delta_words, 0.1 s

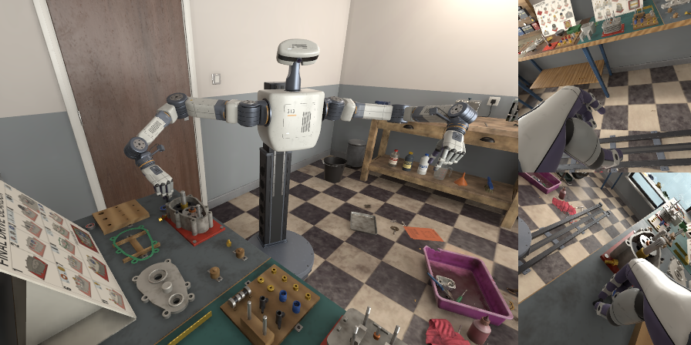R -373 502 864, 0 100 0, 89 0 -46, 0, tips 15 38 125, 16 57 126, 6 43 73, -10 40 65, -21 39 58. L 683 355 880, -29 95 10, 33 1 94, 41, tips 15 -8 124, 15 -85 126, 7 -44 74, -10 -40 66, -22 -39 60. Base. Camera 1379, 0 41 91, 100 -1 0

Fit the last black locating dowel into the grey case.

R right 1 up 5 near 1t501508497i501493498m500500497r500500497l501500498 L open 1t500500500i500500500m500500500r500500500l500500500 B500500500
